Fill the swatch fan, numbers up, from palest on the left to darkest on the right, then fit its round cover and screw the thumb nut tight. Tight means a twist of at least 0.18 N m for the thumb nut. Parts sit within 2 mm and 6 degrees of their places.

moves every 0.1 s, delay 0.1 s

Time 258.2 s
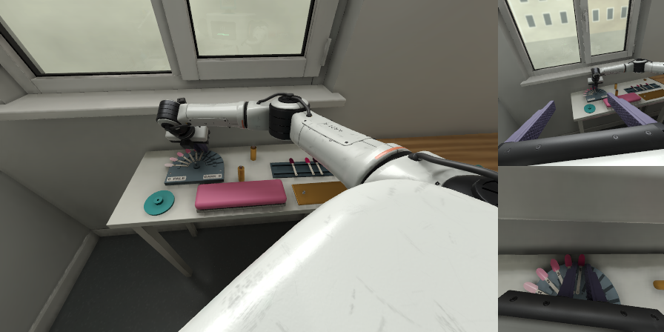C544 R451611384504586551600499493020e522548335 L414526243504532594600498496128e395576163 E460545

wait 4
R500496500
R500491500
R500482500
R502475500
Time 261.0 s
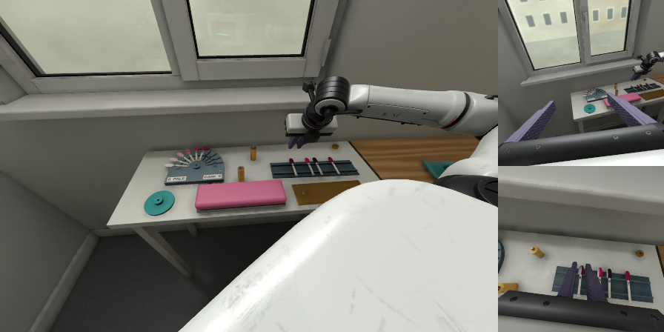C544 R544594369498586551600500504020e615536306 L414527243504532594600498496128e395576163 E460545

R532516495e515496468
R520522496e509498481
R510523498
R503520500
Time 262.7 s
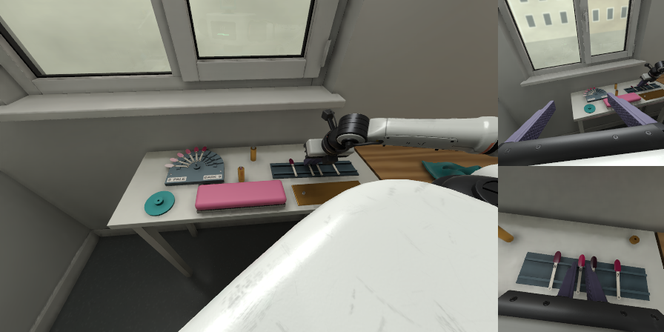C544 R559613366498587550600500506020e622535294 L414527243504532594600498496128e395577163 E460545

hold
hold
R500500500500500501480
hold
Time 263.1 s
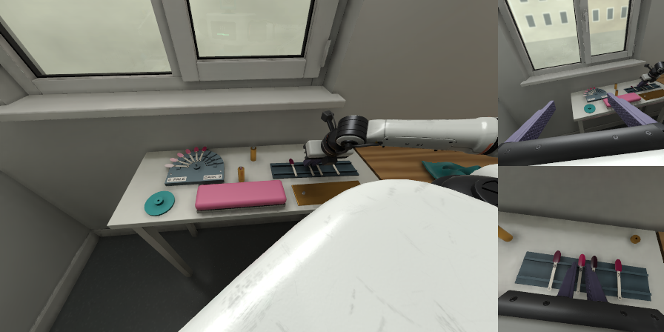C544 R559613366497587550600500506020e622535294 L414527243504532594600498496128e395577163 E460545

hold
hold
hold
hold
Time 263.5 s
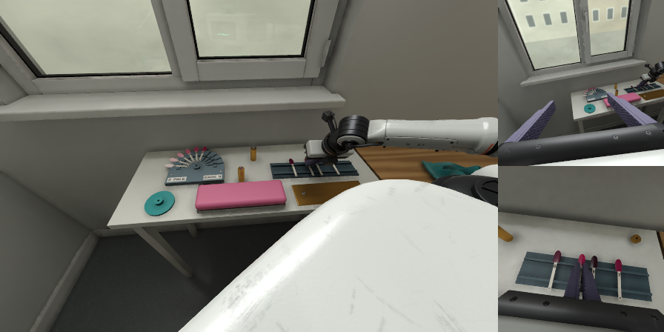C544 R559613366497587550600501506006e622535294 L414527243504532594600498496128e395577163 E460545

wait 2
R500496500
R500490500
R500481500
R497473501
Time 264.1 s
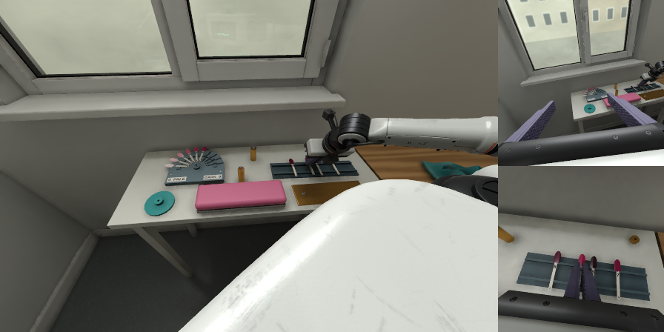C544 R559611366497587550600500505006e622534293 L414527243504532594600498496128e395577163 E460545

R488467502500502499500
R477466503500504499500
R463475504500505500500
R453487506500506500500
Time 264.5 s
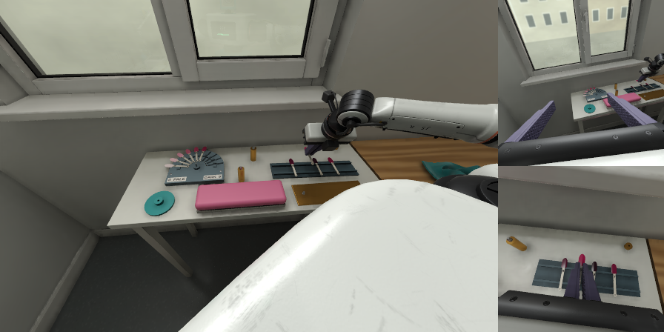C544 R553598367499587550600500503006e620535297 L414527243504532594600498496128e395577163 E460545

R449495507500507500500
R448499507500507500500
R448500506500506500500
R447500506501506500500
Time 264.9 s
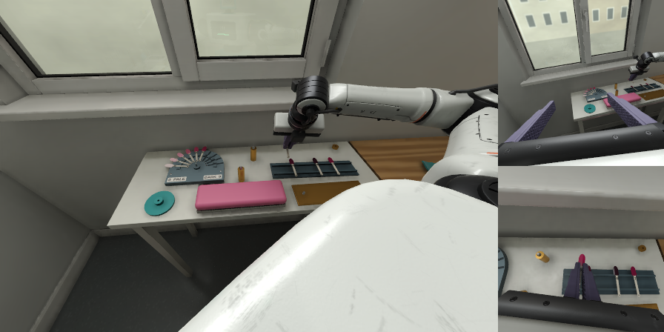C544 R532594370504587550600500493006e603537321 L414527243504533594600498496128e395577163 E460545

R447500506501506500500
R447500506500506501500e442501528
R448500506500506501500
R448499506501506500500
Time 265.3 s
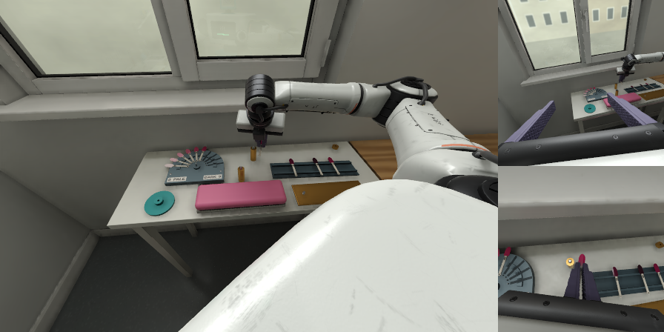C544 R509594372509587549598500483006e578539336 L414527243504533594600498496128e395576163 E460545

R447500506501506500500
R447500506501506501500
R447500506500506501500
R448501507500506501500
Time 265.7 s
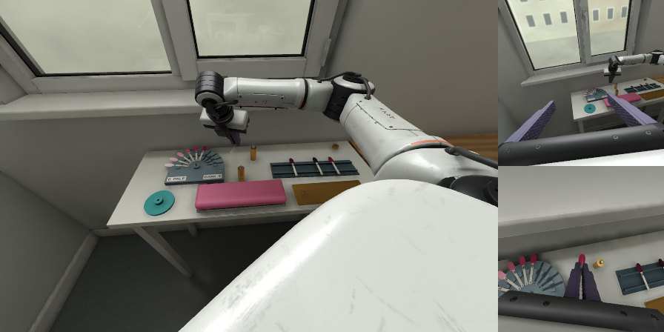C544 R485593375514587548596499473006e551539341 L414527243504533594600498496128e395576162 E460545

R451506508501505501500
R456511509501504501500
R468518510501502500500
R479524511
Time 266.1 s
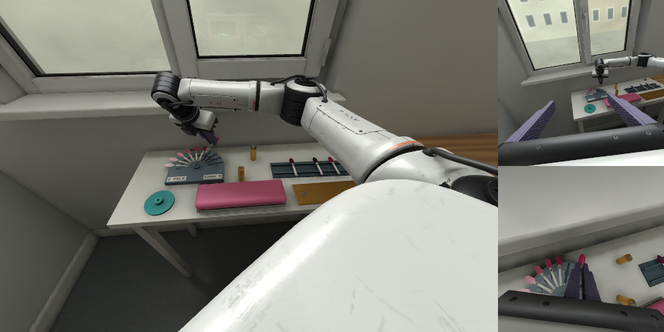C544 R464596378518587546593499464006e526540337 L414527243504533594600498496128e395576162 E460545

R490525510500500501500
R497521508
R500515506
R500509503
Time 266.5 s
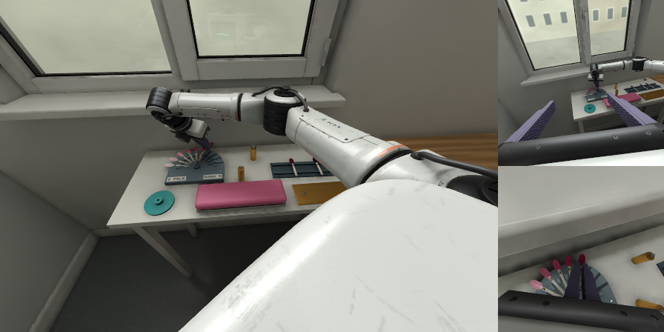C544 R458606382519587546593500463006e519544334 L414527243504533594600498496128e395576163 E460545

hold
R500501500
hold
hold
hold
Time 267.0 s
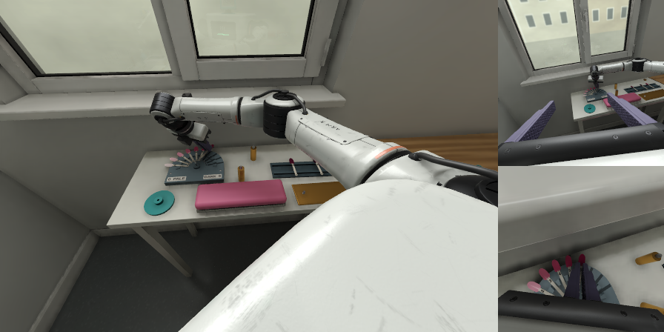C544 R458608383518587546593500463006e519545334 L414527243504532594600498496128e395576163 E460545

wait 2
R500504501
R500507501500500501500
R500508500
R501506500
R500504500
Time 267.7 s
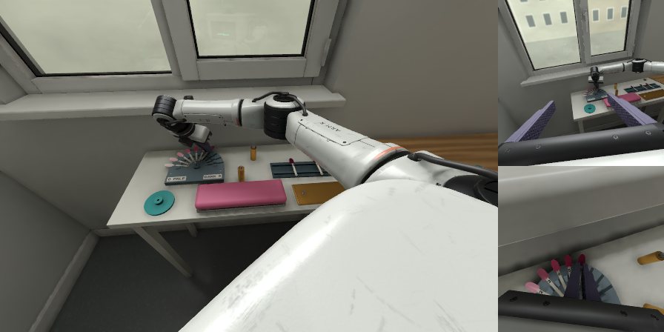C544 R458611383518587546593501463006e519547334 L414527243504532594600498496128e395576163 E460545

R500503500500500500514
hold
hold
hold
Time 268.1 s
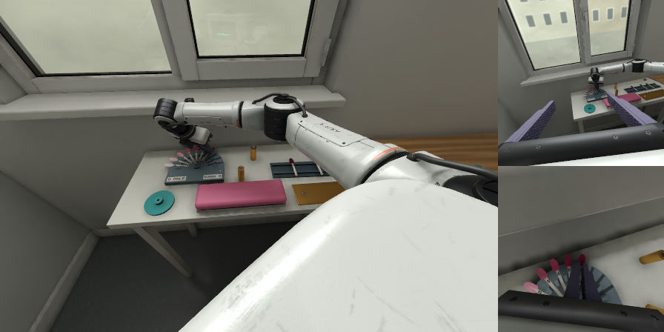C544 R459612383518587546593501463006e519547334 L414527243504532594600498496128e395576163 E460545

hold
hold
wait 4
R500496500
R500490500
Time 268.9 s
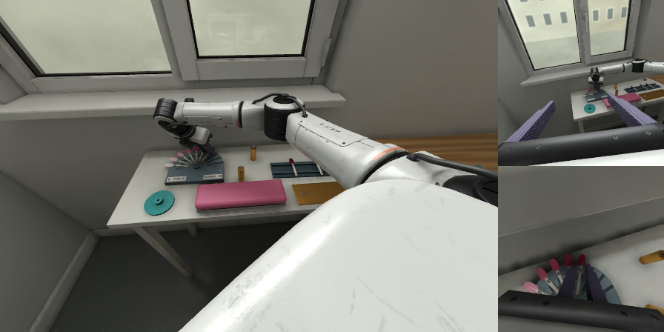C544 R459612383518587546593501463020e519547334 L414527243504532594600498496128e395576163 E460545

R500481500
R502474500
R512468499499499500500
R524467497499498500500
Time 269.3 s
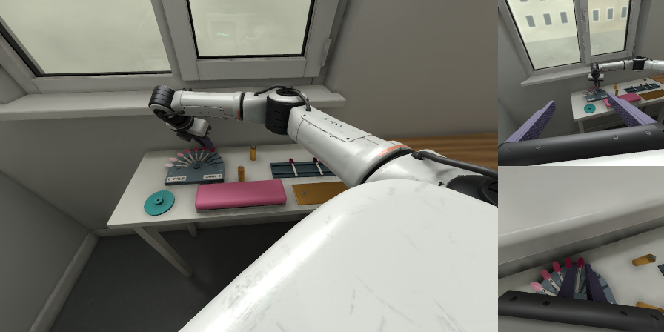C544 R459602383517587546593501463020e520544335 L414527243504532594600498496128e395576163 E460545

R537476496500496500500
R547488494500495500500
R552496494499495500500
R553500494499495499500
